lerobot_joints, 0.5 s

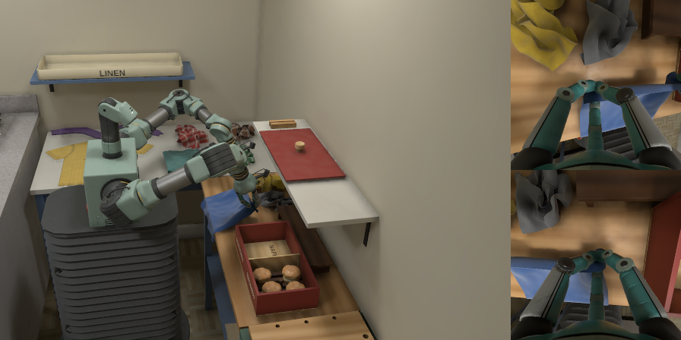R joints 124 15 -124 107 -105 62 13, 535 -35 98, 39 8 -92, -45 -85 -26, 0, tips 0 -5 148, 5 3 148, -6 7 149. L joints 110 46 -106 115 -114 71 -9, 535 160 99, 39 -26 -89, 41 -81 41, 0, tips 0 4 147, 6 -4 148, -7 -6 148. Torso joints 207. Base. Camera 127 -1621 1156, 22 85 -49, 97 -22 4
{"right_j1.pos": 124.1, "right_j2.pos": 15.4, "right_j3.pos": -123.9, "right_j4.pos": 107.4, "right_j5.pos": -104.7, "right_j6.pos": 61.8, "right_j7.pos": 12.6, "right_grip.pos": 0, "right_thumb_x.pos": 0.0, "right_thumb_y.pos": -5.3, "right_thumb_z.pos": 147.9, "right_index_x.pos": 5.3, "right_index_y.pos": 2.6, "right_index_z.pos": 148.0, "right_middle_x.pos": -6.5, "right_middle_y.pos": 6.6, "right_middle_z.pos": 149.3, "left_j1.pos": 110.1, "left_j2.pos": 46.3, "left_j3.pos": -106.2, "left_j4.pos": 114.9, "left_j5.pos": -114.4, "left_j6.pos": 70.8, "left_j7.pos": -8.7, "left_grip.pos": 0, "left_thumb_x.pos": 0.0, "left_thumb_y.pos": 3.8, "left_thumb_z.pos": 147.4, "left_index_x.pos": 6.2, "left_index_y.pos": -3.7, "left_index_z.pos": 147.9, "left_middle_x.pos": -6.8, "left_middle_y.pos": -6.4, "left_middle_z.pos": 148.0, "t1.pos": 206.9, "forward.pos": 0.0, "left.pos": 0.0, "turn_left.pos": 0.0}

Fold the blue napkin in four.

{"right_j1.pos": 123.9, "right_j2.pos": 15.5, "right_j3.pos": -123.9, "right_j4.pos": 107.3, "right_j5.pos": -105.4, "right_j6.pos": 61.3, "right_j7.pos": 13.1, "right_grip.pos": 24, "right_thumb_x.pos": 0.0, "right_thumb_y.pos": 20.0, "right_thumb_z.pos": 131.4, "right_index_x.pos": -24.2, "right_index_y.pos": -13.8, "right_index_z.pos": 122.7, "right_middle_x.pos": 24.5, "right_middle_y.pos": -14.4, "right_middle_z.pos": 123.0, "left_j1.pos": 110.0, "left_j2.pos": 46.1, "left_j3.pos": -106.2, "left_j4.pos": 114.2, "left_j5.pos": -114.2, "left_j6.pos": 70.6, "left_j7.pos": -9.1, "left_grip.pos": 22, "left_thumb_x.pos": 0.0, "left_thumb_y.pos": -20.1, "left_thumb_z.pos": 131.8, "left_index_x.pos": -22.0, "left_index_y.pos": 12.9, "left_index_z.pos": 123.8, "left_middle_x.pos": 22.0, "left_middle_y.pos": 12.5, "left_middle_z.pos": 123.6, "t1.pos": 206.9, "forward.pos": 0.0, "left.pos": 0.0, "turn_left.pos": 0.0}
